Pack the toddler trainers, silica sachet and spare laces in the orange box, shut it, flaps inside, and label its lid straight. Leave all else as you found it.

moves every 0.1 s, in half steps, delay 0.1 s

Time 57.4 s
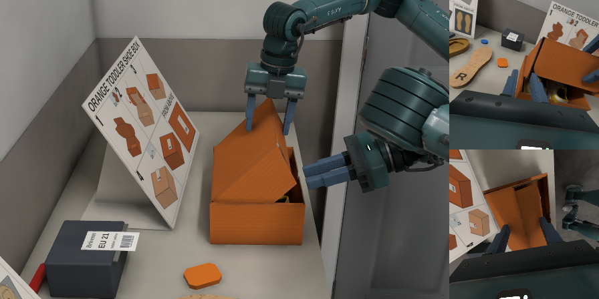C528 R521622492487599501599513497062e587563537 L535623452406535500497490599026e552565398

R520540501502500536500 L416496437554476469500e466502362
R516538499500500534500 L403512448560474470500e466534364
R514532499499500520500 L396524460566474474500
R514524499500500500500 L396530468569474480500
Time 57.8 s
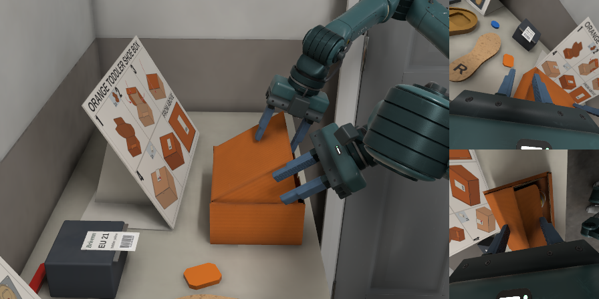C528 R525630492461592502592539497062e597567546 L519622440416555503475457587036e547563371

R512518501499500478500 L393536476571474484500
R512512501498500460500 L393540484571476490500
R510512501499500450500 L396544490568476496500
R508516498499500448500 L400548492562478498500
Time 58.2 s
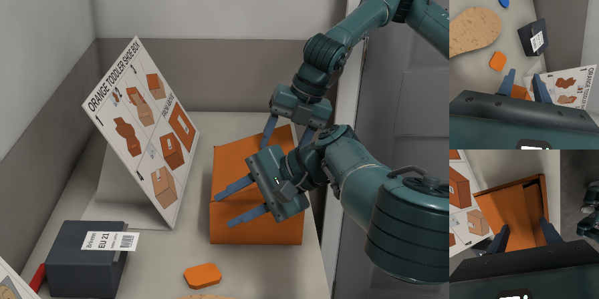C528 R528633492472596501596528497063e594567545 L496629434422559518454425548036e544579351

R508520498499500454500 L412544497550482501500
R506522498498500462500 L428536502538486502500
R504522498498500472500 L449526507526490504500e497534510
R502520500499500484500 L467516508514494503500e497520514
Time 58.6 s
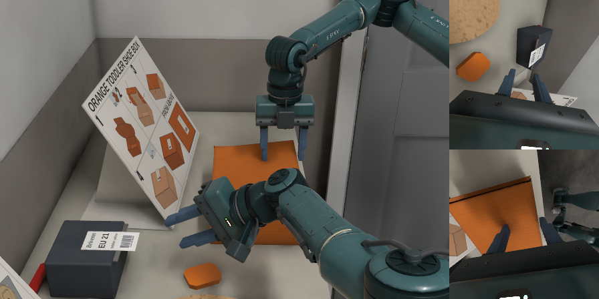C528 R529637492506600500600494497062e584568538 L477638433419551528449414510036e543595347

R502516500500500492500 L485508509e497512512
R500510500 L496504504502500500500
R500506500 L498500502
hold
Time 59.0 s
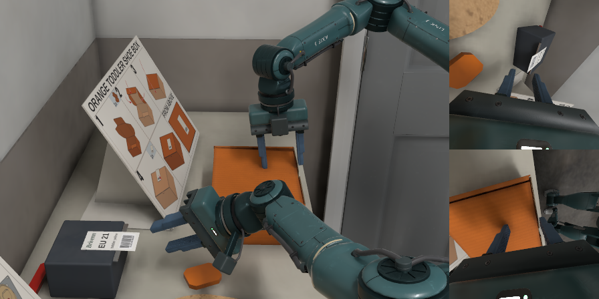C528 R530640492514599500599486496062e581570536 L472641434418549529450414503036e543598349

L500500502
hold
hold
R500500500 L490502501
R498492502 L480504501
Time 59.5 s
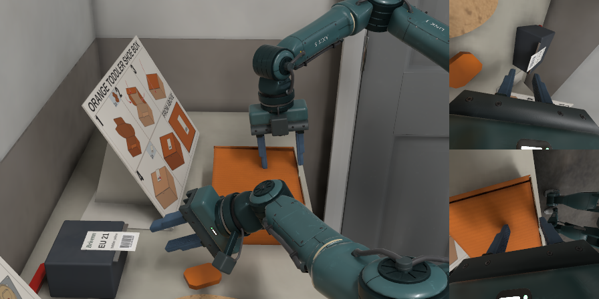C528 R530640492514599500599486496062e581570536 L472640434418548529450413503036e543598349

R486482503500500504500 L468504502
R472472506499500510500 L458504503
R447470509501500520500e498484492 L456504503
R423472513502500530460e497484490 L460506502
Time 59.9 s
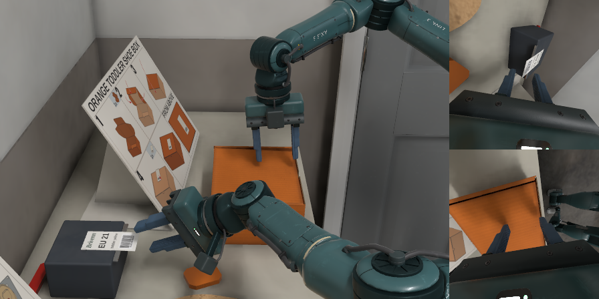C528 R525636493509600500600491496062e581569535 L464641435418549529450413503036e542599352

R409476515502500536460 L472504500
R405480514502500536460 L482504501500500500464
R415486511500498532460 L492502502
R431490510499498524462
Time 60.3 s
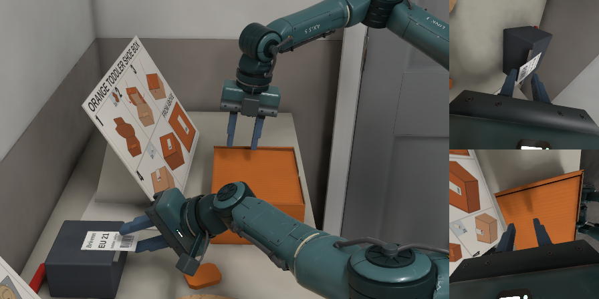C528 R506631496484599501599516497034e580567533 L459642435418549529450414503026e542599356

R455494507499500514500
R474498504500500508500
hold
hold
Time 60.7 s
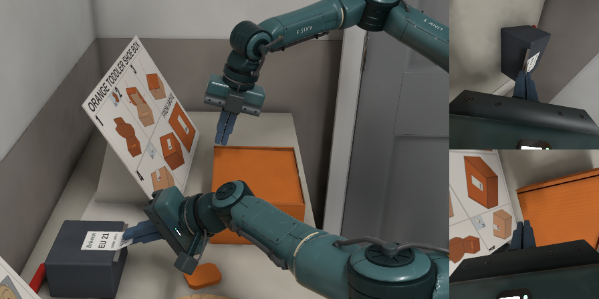C528 R497630497475597500597525497000e578568532 L458641435417548529451413502000e541599356

R500500500
hold
hold
L500502500
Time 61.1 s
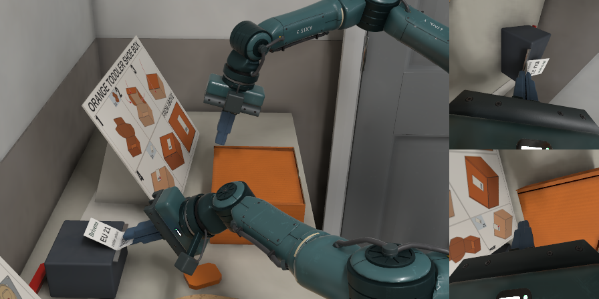C528 R497630497474597500597526497000e578568532 L458641435417548529451413502000e541599356

L500496500
L498484500
L494468500
L488452499
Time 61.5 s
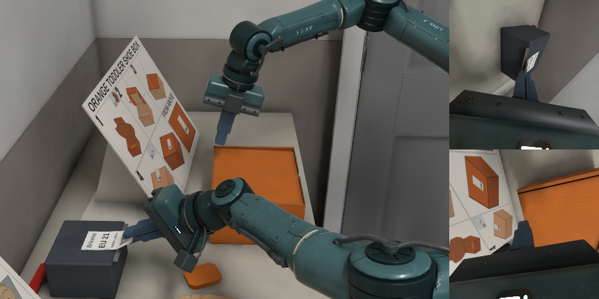C528 R497630497475597500597525497000e578568532 L458638435418549529450413502000e541597356

L486450501
L490442503e500460506
L500436508
L521434523
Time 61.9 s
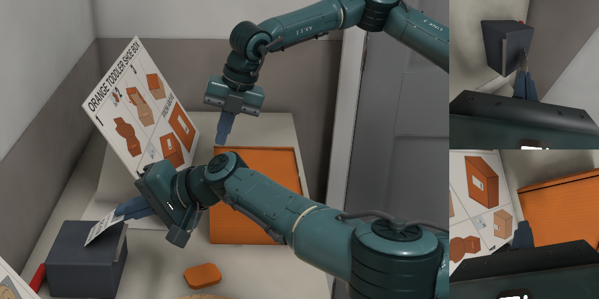C528 R497630497475597500597525497000e578568532 L456627435418548529450413503000e541591356

L544440541
L565454556
L580470567
L588486571
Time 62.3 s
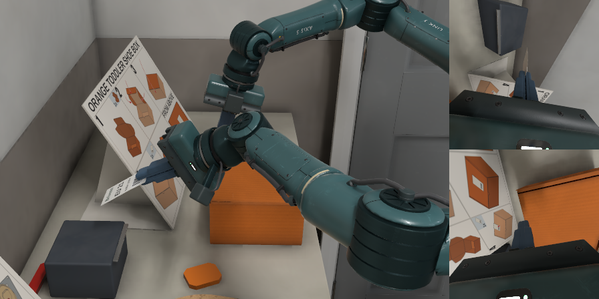C528 R497630497475597500597525497000e578568532 L467616445418549529450414503000e542584359

L592496574
L594502574
L594506574
L592510572500498500500e506490568
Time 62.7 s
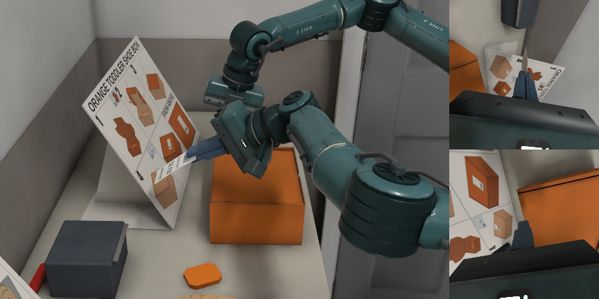C528 R497630497475597500597525497000e578568532 L487615461418549529450413503000e541582369

L592514572e510494575
R500500500 L588516567
L582518563
L569518554
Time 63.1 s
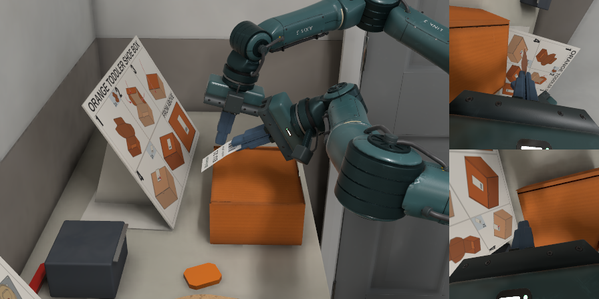C528 R497630497475597500597525497000e578569532 L506618476417548529450413502000e543581384

L556518543
L536514528
L521508515
L510504507
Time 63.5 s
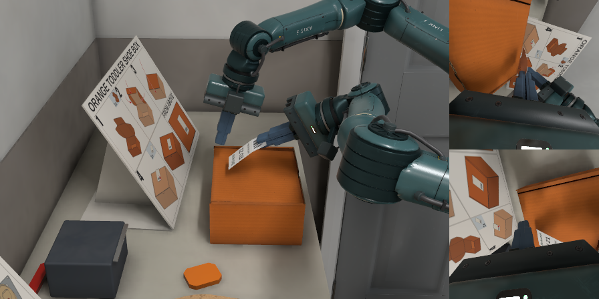C528 R497630497475597500597525497000e578568532 L517621484417549528450413502000e546583395

hold
L500500500
hold
hold
L500506500
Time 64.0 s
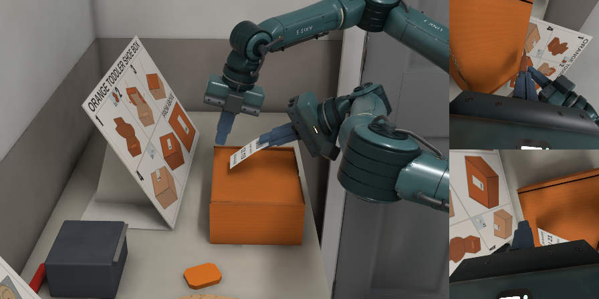C528 R497630497475597500597525497000e578568532 L518622484417549529450413502000e546584396

R500500498 L500514502
R505504488 L502524502
R511508479 L506530500
R518512467502502500500 L510532499
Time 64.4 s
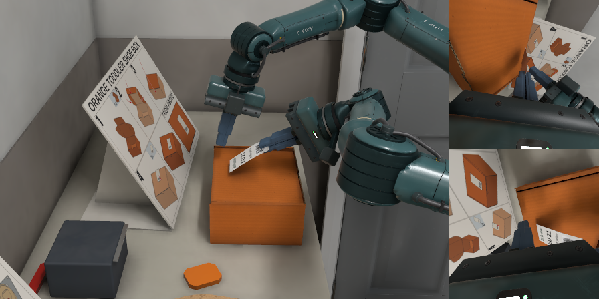C528 R498631495474597500597526497000e577568531 L518626484417549529450413502000e546586397

R521514457 L514530501
R521518457 L514528501
R516522465e494494492 L514530499
R509526479 L510528501
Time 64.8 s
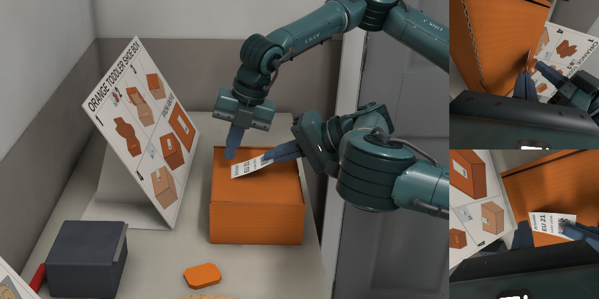C528 R502634487474597501597526497000e576568530 L521632484417549529450413502000e547588398

R505526490 L506524500
R502526498 L504516500
R500520500 L502508500
R500512500
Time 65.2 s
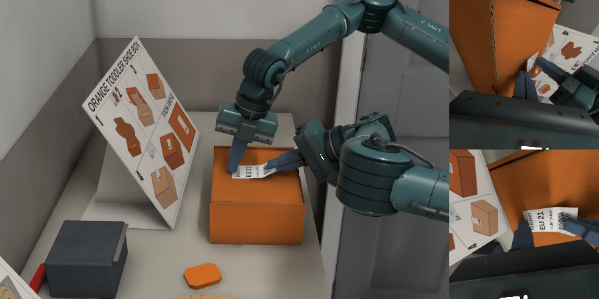C528 R503640485474597501597526497000e575568529 L522636484417549529450413502000e547591399

R500506500
hold
R500506500
hold
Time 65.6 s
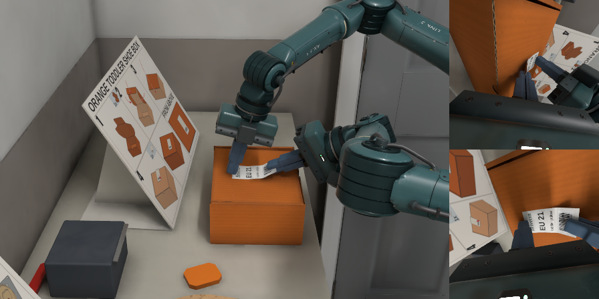C528 R503640485474597501597526497000e575569529 L522637484417548529450413502000e547591399

hold
L500498500500500500513
L500496500
L500494500
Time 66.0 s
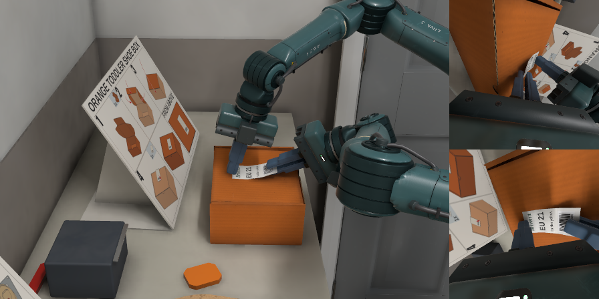C528 R503640485474597501597526497000e575569529 L522636484417548529450413502009e547591399

L502494500
L506494500
L512498499
L530500498
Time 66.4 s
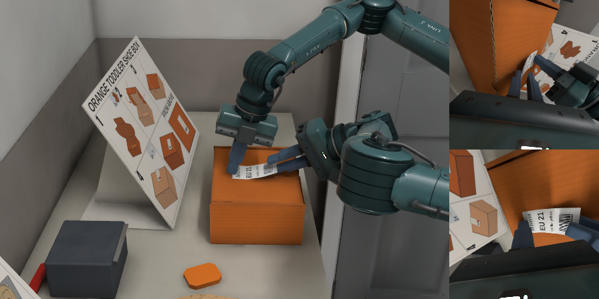C528 R503640485474597501597526497000e575569529 L523635484417548529450413502013e547590399

L548500497
L564502498
L568508498
L556522497
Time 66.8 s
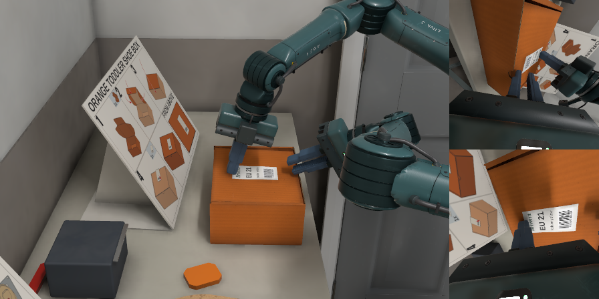C528 R503640485474597501597526497000e575569529 L534635484417548529450413502013e548590401

L540536496
L518544499
L500546500
L490534499
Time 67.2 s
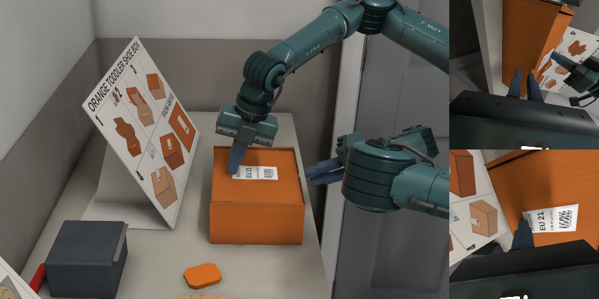C528 R503640485474597501597526497000e575569529 L541643483417548529450413502013e550594406

L490518501
L494508500
hold
hold
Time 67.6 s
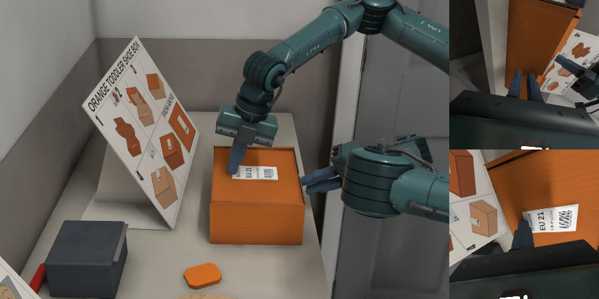C528 R503640485474597501597526497000e575569529 L540647483417548529450413502013e550596406

hold
R502506500
R508504500
R518504501
R526506500
R532506500
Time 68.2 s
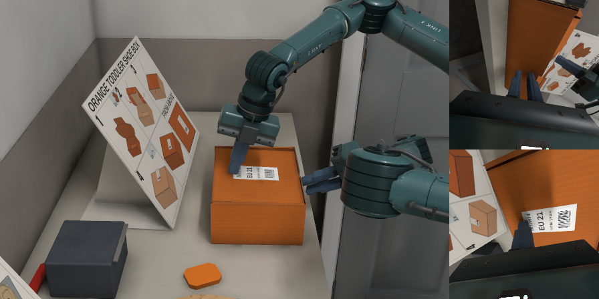C528 R504640485474596501596526497000e576569530 L540647483417548529450413502013e550596406

R536506500
R536504500
R536504500
R534504500
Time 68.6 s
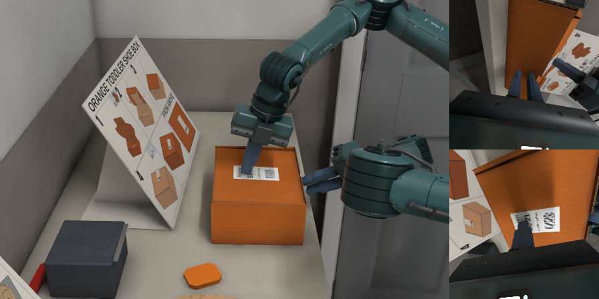C528 R511640485473596501596527497000e579568533 L540647483417548529450413502013e550596406

R534504500
R534504500
R532504500
R528504500
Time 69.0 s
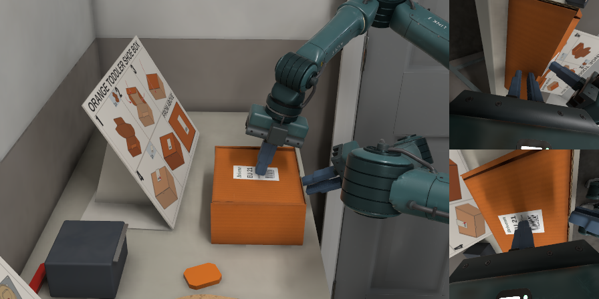C528 R518641484474596501596526497000e583567536 L540647483417548529450413502013e550596406

R522504499
R514502499
hold
hold
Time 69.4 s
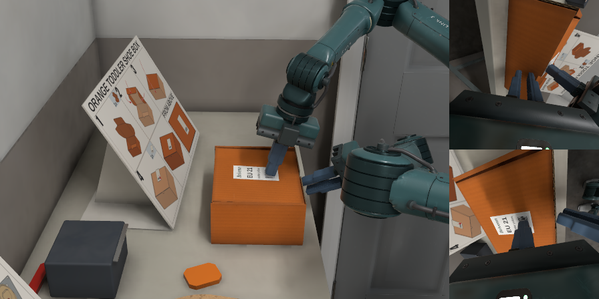C528 R523641484474596501596526497000e585567538 L540647483417548529450413502013e550596406

hold
R500492502 L508498500
R500480504500500500540 L520498495500500500540
R499456516500500500540 L541504482500500500540
R500436530500500500540 L558510471500500500540
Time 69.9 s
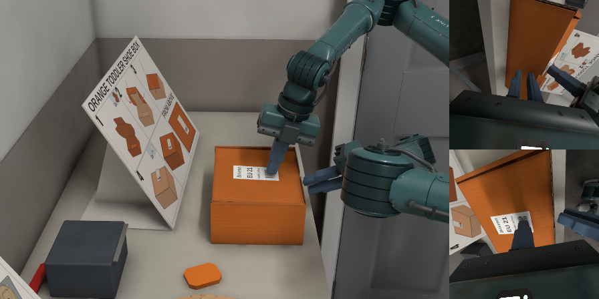C528 R523639485474597501597526497000e586567538 L542646483417548529450413502013e550596406

R501422542500500500540 L558512467500500500538
R501420548500500500540 L548512471
R500434540500500500540 L527508480
R500454528500500500540 L508504492
